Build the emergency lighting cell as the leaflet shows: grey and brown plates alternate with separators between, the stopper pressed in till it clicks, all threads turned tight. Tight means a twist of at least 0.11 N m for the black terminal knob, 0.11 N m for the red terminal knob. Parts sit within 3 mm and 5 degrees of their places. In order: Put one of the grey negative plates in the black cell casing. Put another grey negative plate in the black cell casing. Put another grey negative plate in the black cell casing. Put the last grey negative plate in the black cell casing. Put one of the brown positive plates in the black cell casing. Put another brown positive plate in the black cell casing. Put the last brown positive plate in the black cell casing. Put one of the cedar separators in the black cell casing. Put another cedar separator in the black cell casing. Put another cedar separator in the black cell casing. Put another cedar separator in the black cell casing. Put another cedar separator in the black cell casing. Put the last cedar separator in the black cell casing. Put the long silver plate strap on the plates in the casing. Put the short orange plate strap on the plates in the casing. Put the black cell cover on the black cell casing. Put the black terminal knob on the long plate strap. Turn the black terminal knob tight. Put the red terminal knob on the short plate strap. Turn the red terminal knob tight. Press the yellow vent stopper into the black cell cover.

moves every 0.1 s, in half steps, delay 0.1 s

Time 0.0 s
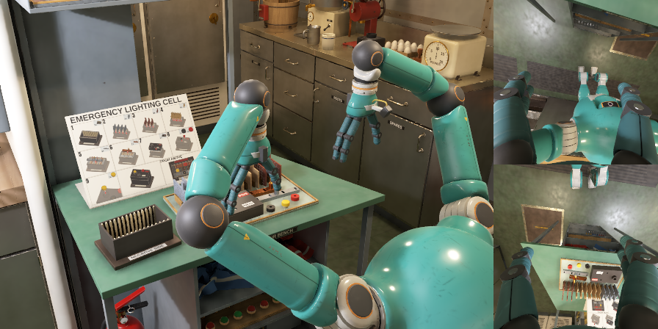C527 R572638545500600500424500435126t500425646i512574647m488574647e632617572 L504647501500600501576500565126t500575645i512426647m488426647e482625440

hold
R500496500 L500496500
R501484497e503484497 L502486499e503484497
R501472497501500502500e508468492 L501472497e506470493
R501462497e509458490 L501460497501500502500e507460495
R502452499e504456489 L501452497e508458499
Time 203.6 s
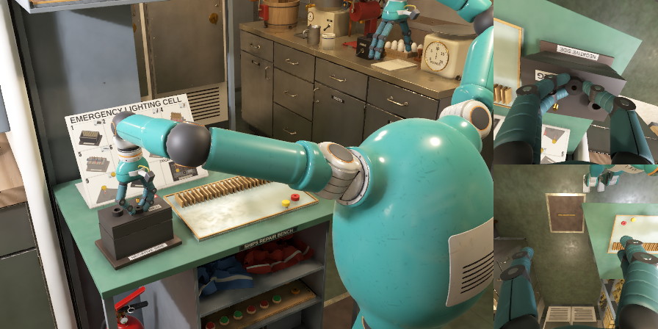C527 R610598634500600500417500444126t500425646i512574647m488574647e674576619 L427678540501600501423501436018t500518645i512484646m488482646e473607483

L498500505500616500500
L500500504502616499500
L500502504500614500500
L502500505500614500500
L502500505499616498500e499498503
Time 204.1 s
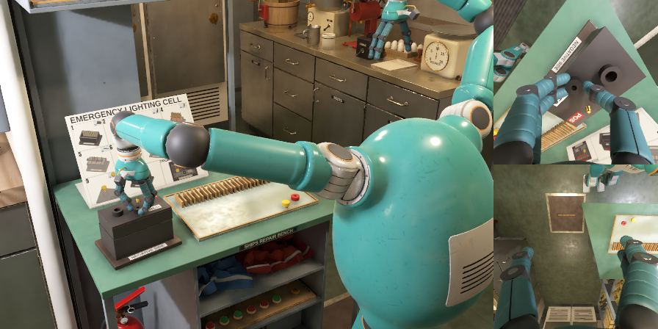C527 R610598634500600500417500445126t500425646i512574647m488574647e674576618 L427678541500600500407500537018t500518645i512483646m488482646e472608483

L504502505499616498500
L504500505502614499500
L506500504502614499500
L506500504500616500500e499498498
L506500504499616498500
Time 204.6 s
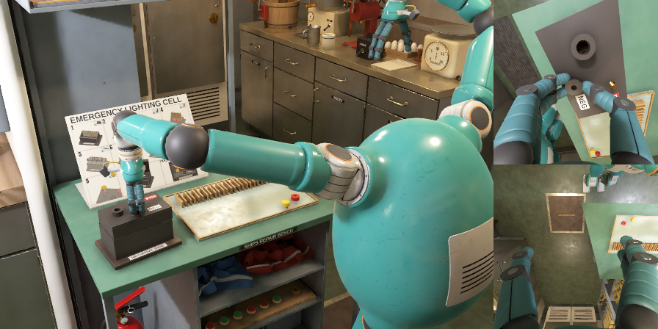C527 R610598634500600500417500444126t500425646i512574647m488574647e674577619 L427678541500600499488501599018t500517645i512483646m488482646e472609484

L507500501501614497500
L507500501501614497500
L506502499500616500500
L506500499500616500500e499498494
L505500498499614498500
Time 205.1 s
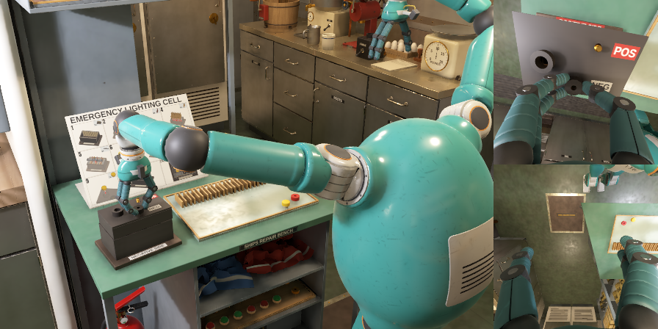C527 R610598634500600500417500445126t500425646i512574647m488574647e674576619 L428678541499600499581501558017t500517645i512483647m488482646e472610483

L505502498501614497500
L503502497501612497500
L503500497499602498500i500510496
L503500497500582500500e498496496
L503502497500548500500
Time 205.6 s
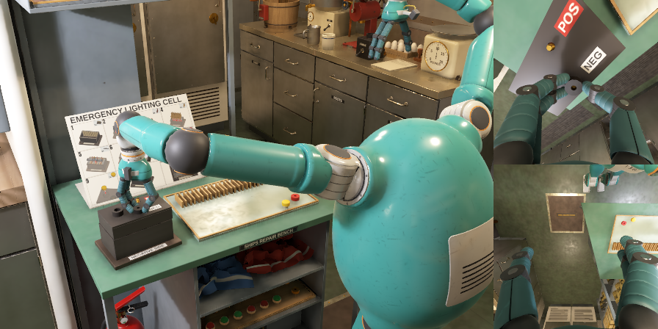C527 R610598635500600500417500445126t500425646i512574647m488574647e674576619 L429678541499600500592501460018t500517645i512483646m488482646e472610481

hold
hold
L502500499499500498500
hold
hold
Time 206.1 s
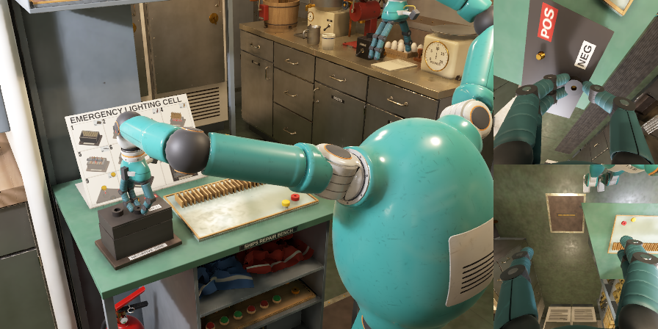C527 R610598635500600500417500445126t500425646i512574647m488574647e674576618 L429678540499600500581501442017t500517645i512483646m488482646e473610481

L502500499500498500500t500492497i500507497m500508497
L502500499500496500500t500497499i500503499m500503499
Lt500501500i500499500m500499500
L500500500500492500500t500502500i500498500m500498500
L498500501499464498500t500503500i500497500m500497500
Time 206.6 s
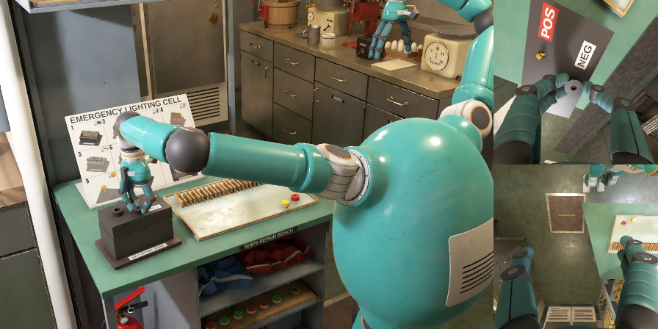C527 R610598635500600500417500444126t500425646i512574647m488574647e674576618 L429678540499600500582501443020t500518645i512482646m488480646e473610481

L496500500499432498500t500504500i500496500m500496500
L496500500500406500500t500505500i500495500m500496500
L498500501500390500500m500498500
L500500500500384500500i500498500e503492503
L500498500500382500500
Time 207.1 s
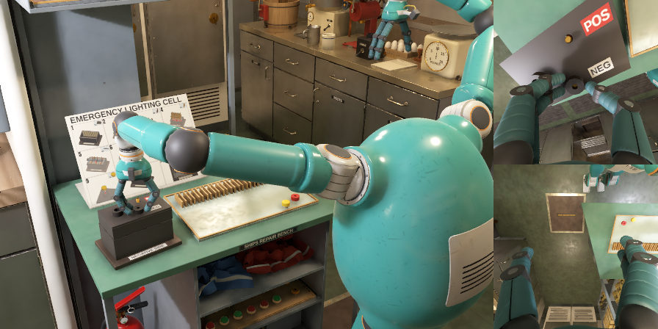C527 R610598635500600500417500445126t500425646i512574647m488574647e674576618 L428678540500600500599500517031t500524645i512476646m488476646e472610482

L501498502499382503500t500501500
L500502500498382501500
L498500501500382500500
L498500501501382502500
L500500500499382503500
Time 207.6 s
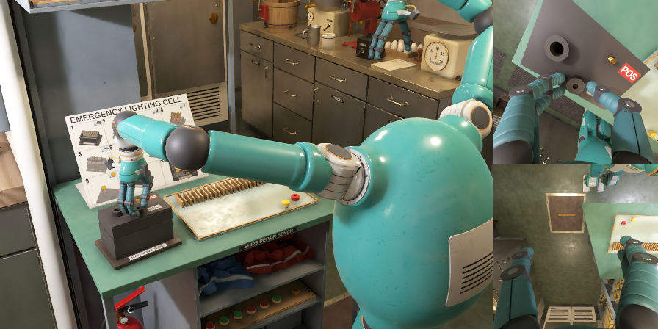C527 R610598635500600500417500445126t500425646i512574647m488574647e674576618 L428678541500600500530500595032t500525645i512476646m488476646e472609482

L500500500500382500500e501492502
L500500500500382500500
L498498501498382501500
L499502498498382501500
L499500498501382502500
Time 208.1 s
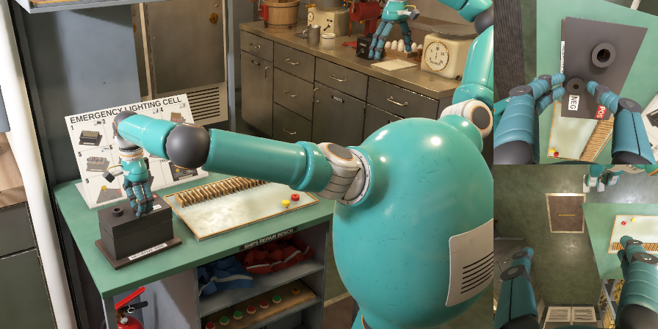C527 R610598635500600500417500445126t500425646i512574647m488574647e674576618 L428678541500600500428500570032t500525645i512476646m488476646e473608483

L499500498501382502500e500492500
L499500498500382500500
L500498500500382500500
L500500500500382500500
L500500500500382500500
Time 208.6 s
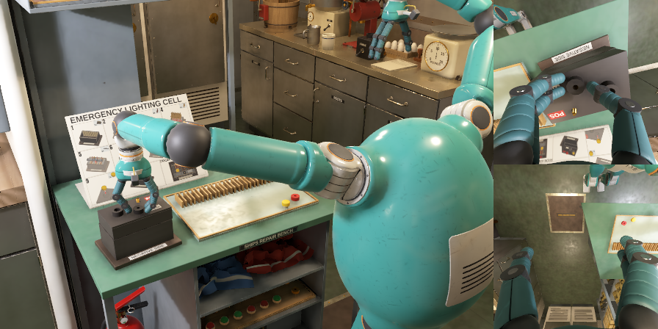C527 R610598635500600500417500445126t500425646i512574647m488574647e674576618 L428678541500600500405500467032t500525645i512476646m488476646e473608483

L502500499500382500500
Re500502500 L502500499500382500500e503492501
L499500498498384501500t500496500i500504500m500504500
L500500500498396501500t500495500
L500498500501416502500i500504500m500505500
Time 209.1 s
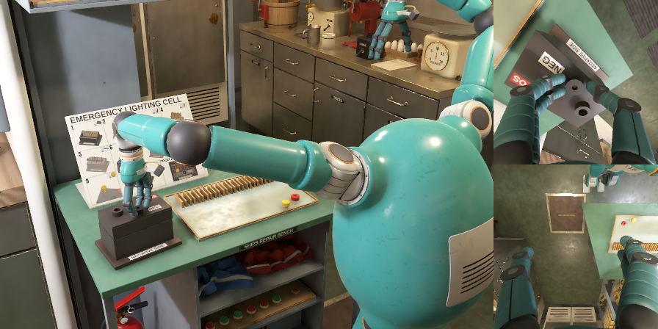C527 R610598635500600500417500445126t500425646i512574647m488574647e674576618 L428678540500600500484500401029t500523645i512477646m488477646e473607483

L500500500501450502500t500495500i500504500m500505500
L500500500500482500500t500495500i500504500m500504500
Li500505500m500504500
Lt500498499i500501499m500501499
L500500500500506500500t500493497i500504498m500505498
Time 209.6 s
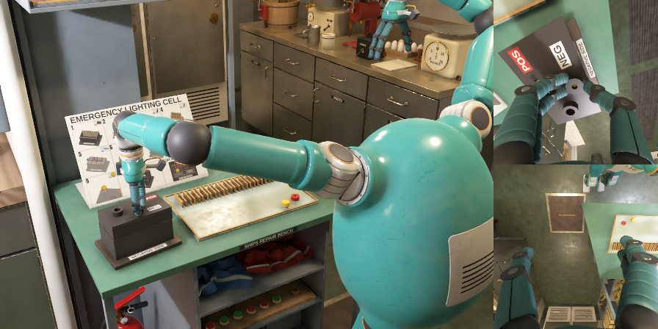C527 R610598635500600500417500445126t500425646i512574647m488574647e674576618 L428678540500600500515500401020t500519646i512481647m488482647e473607483

L500502500500532500500t500488495i500508497m500508497
L500502500500562500500t500487495i500510497m500509497
L500500500500588500500m500509497
L501500502499602498500e503500501
L501500502499608498500
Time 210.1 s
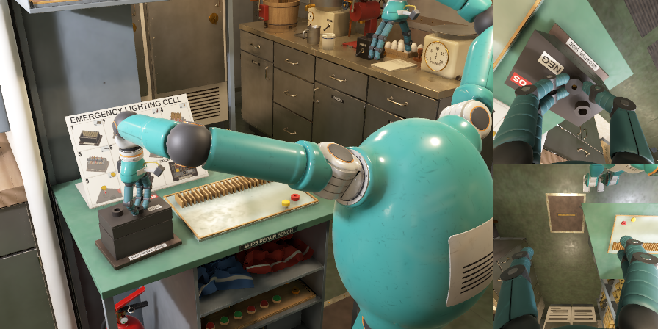C527 R610598635500600500417500445126t500425646i512574647m488574647e674576618 L428678540500600500465500406018t500517645i512483646m488483646e473607483

L501500502499610498500
L501502502502610499500
L501500502502610499500e497498499
Re500504504 L503500501500610500500
L503502501500610500500
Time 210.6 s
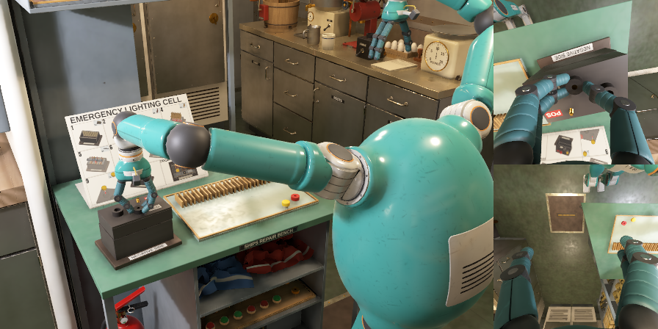C527 R610598634500600500417500445126t500425646i512574647m488574647e674576618 L428678541500600500402500481017t500518645i512483646m488483646e473608483

L503502501499610498500
L503500501499610498500
L503502501499610498500
L502502499500610500500e497498499
L504500498500610500500
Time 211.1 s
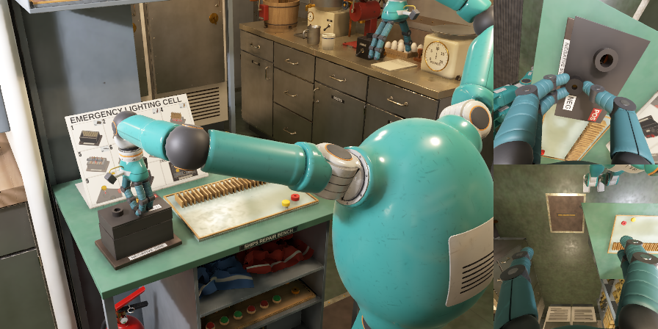C527 R610598635500600500417500444126t500425646i512574647m488574647e674577619 L428678541500600500433500574017t500518645i512483646m488483646e472609483

L504502498500610500500
L502502499499610498500
L502502499499610498500
L502502499499610498500e497498499
L501502497500608500500
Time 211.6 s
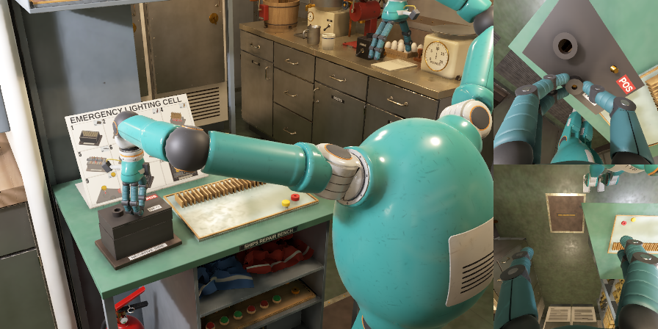C527 R610598635500600500417500445126t500425646i512574647m488574647e674577619 L428678541500600500529500596017t500518645i512483646m488483646e472610482

L501502497500608500500
L501502497499610498500
L499502498499610498500
L499502498502610499500e499498498
L499502498502610499500
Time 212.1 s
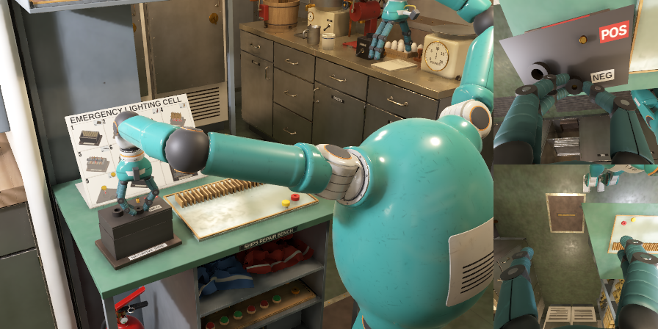C527 R610598635500600500417500445126t500425646i512574647m488574647e674577619 L428678541500600500597500526017t500518645i512483646m488483646e472610482

L499502498500608500500
L500502500500596500500
L500502500499578498500
L500502500499546498500
L500502500500516500500
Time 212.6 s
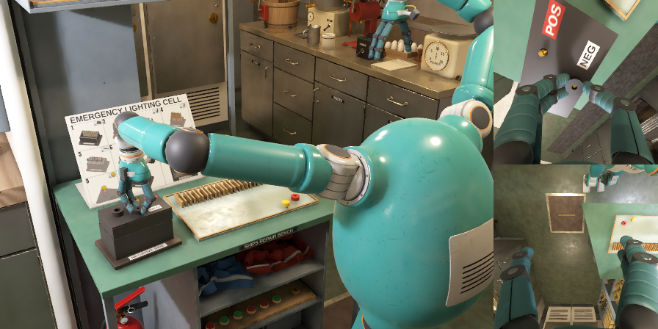C527 R610598635500600500417500445126t500425646i512574647m488574647e674576619 L428678540500600500583500444017t500518645i512483646m488483646e472611482

hold
hold
L500500500500498500500t500494498i500504499m500504499
L500500500500496500500t500499500i500501500m500501500
Lt500502500i500499500m500499500
L500500500500492500500t500503500i500497500m500497500
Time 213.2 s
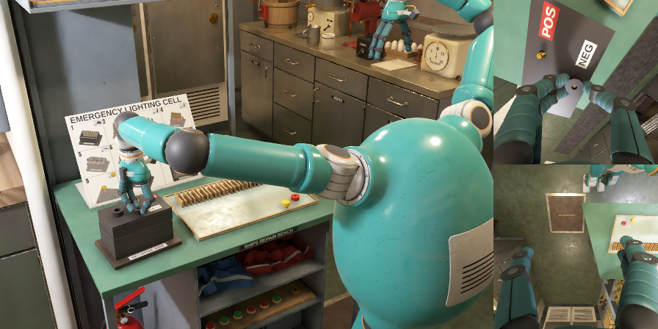C527 R610598635500600500417500444126t500425646i512574647m488574647e674576619 L428678540500600500582500443018t500518645i512483646m488483646e472611481

L498500501500468500500t500504500i500496500m500496500
L499500503500438500500t500504500i500496500m500496500e497494503
L501500502500412500500i500497500
L501500502500398500500t500502500i500498500m500498500
L498498501500392500500
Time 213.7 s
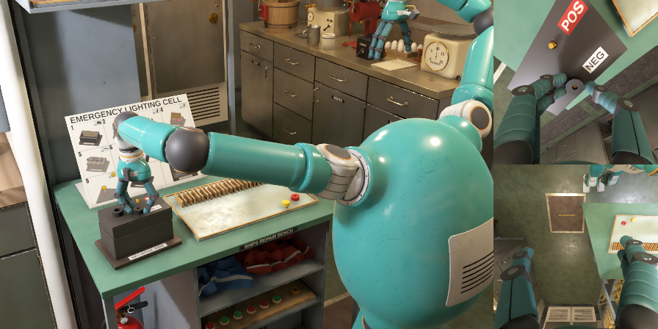C527 R610598635500600500417500445126t500425646i512574647m488574647e674577619 L428678541500600500598500481028t500523645i512478646m488478646e472610482

L500500500498390501500t500501500i500499500m500499500e499494503
L500502500498390501500t500501500m500499500
L499500503501392502500i500499500
L498500501501390502500
L500500500500390500500e498494501
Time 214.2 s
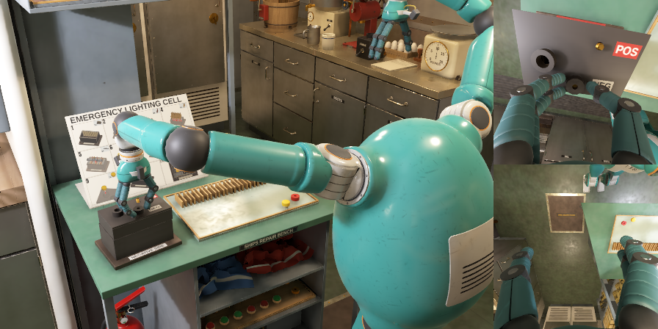C527 R610598635500600500417500445126t500425646i512574647m488574647e674577619 L428678541500600500568500574031t500525645i512477646m488477646e472610482

L500500500500390500500
L498500501498392501500
L500500500498392501500
L500500500500390500500
L499500498501390502500e500492500
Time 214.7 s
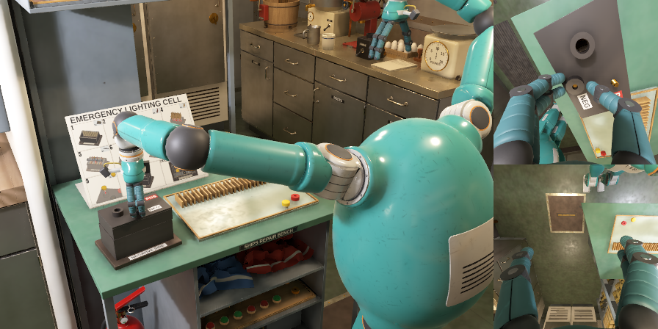C527 R610598635500600500417500445126t500425646i512574647m488574647e674577619 L428678541500600500473500596031t500525645i512476646m488477646e472609483

L499500498498390501500
L500498500500390500500
L500502500500390500500
L500500500500392500500
L499500498498392501500
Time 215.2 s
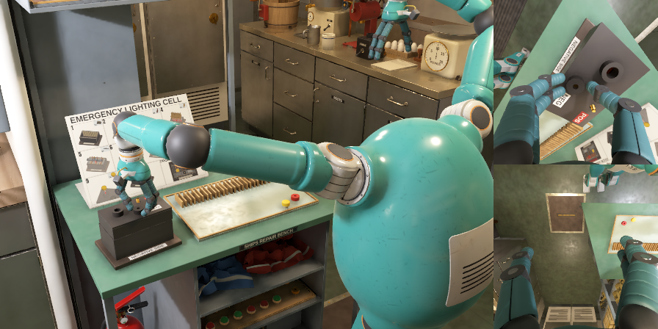C527 R610598635500600500417500445126t500425646i512574647m488574647e674576619 L428678541500600500403500526031t500525645i512476646m488477646e473608483

L499500498498390501500e501492502
L500500500500390500500
L500500500501390502500
L500502500500390500500
L500500500500392500500
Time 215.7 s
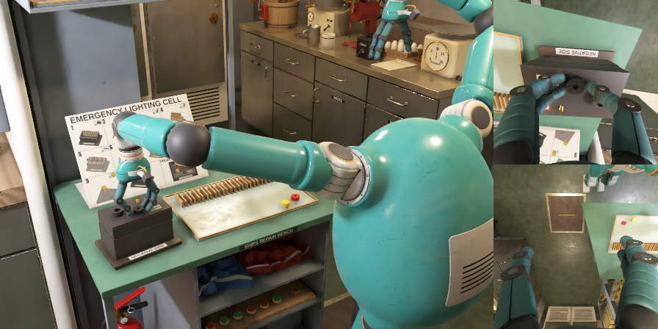C527 R610598635500600500417500445126t500425646i512574647m488574647e674576618 L428678541500600500427500431031t500525645i512476646m488477646e473607483

L500498500500394500500t500496500i500504500m500504500e501490502
L500500500498404501500t500495500
L500498500498422501500i500504500m500504500
L502502499500454500500t500495500i500505500m500504500
Lt500501500m500504500
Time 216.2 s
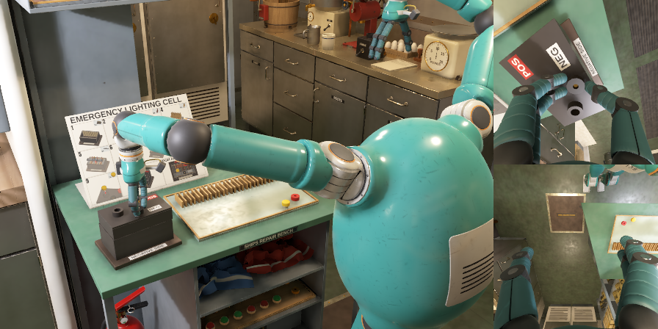C527 R610598635500600500417500445126t500425646i512574647m488574647e674576618 L428678541500600500509500400024t500521645i512480646m488480646e473606484

L500500500500498500500i500504500m500504500
Li500499500m500504500
L500500500500506500500i500499500m500505500
L500500500500532500500t500496499i500503499m500502499
L499502498500562500500t500492497i500506498m500504498
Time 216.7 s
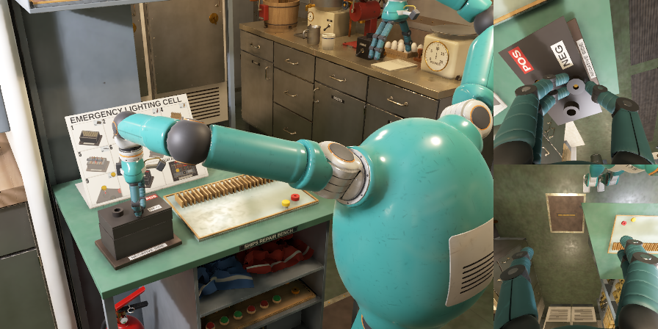C527 R610598635500600500417500445126t500425646i512574647m488574647e674576618 L428678541500600500515500401022t500522646i512482647m488484647e473606483

L499502498500588500500t500493498m500503498
L502500499500602500500m500504499
L500500500500608500500t500494498i500506498m500505498
L500500500499610498500t500492498m500506498e499496503
L500500500499610498500
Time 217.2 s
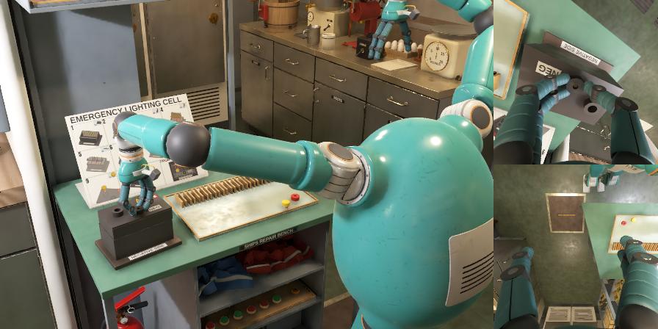C527 R610598635500600500417500445126t500425646i512574647m488574647e674576618 L428678541500600500439500421019t500520645i512483646m488485646e473608483

L500500500500610500500i500506498
L500500500502608499500
L500500500502610499500
L500500500500610500500
L500502500500610500500e499496503
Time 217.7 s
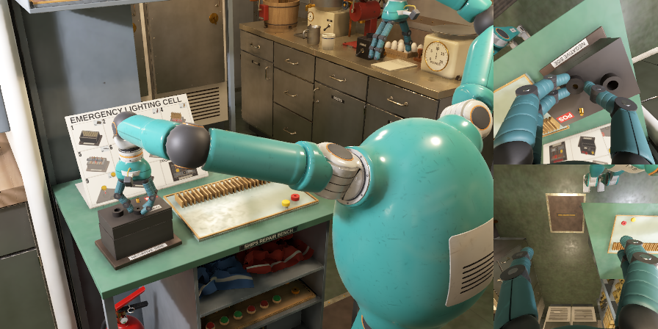C527 R610598635500600500417500444126t500425646i512574647m488574647e674576618 L428678541500600500401500511018t500519645i512483646m488485646e473608483

L500502500499610498500
L500500500500610500500t500492497i500507498m500506498
L500502500500610500500t500493497
L500500500500610500500
L500500500500608500500
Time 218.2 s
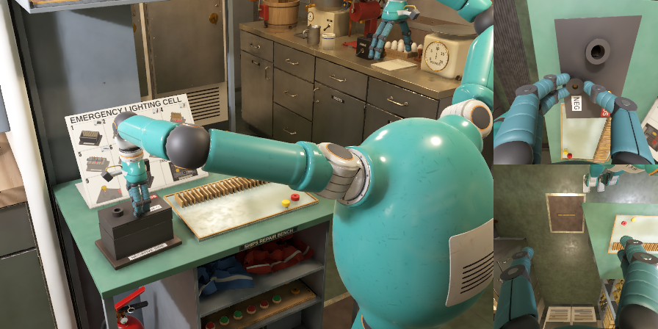C527 R610598635500600500417500445126t500425646i512574647m488574647e674576618 L428678541500600500458500591018t500519645i512483646m488485646e473609483

L501502502500608500500t500493498
L501502502499610498500i500506498e498496501
L500500500501610497500t500492498i500507498
L501500502501610497500t500491497i500508498m500507498
L500500500502610499500t500490496i500509497m500508497
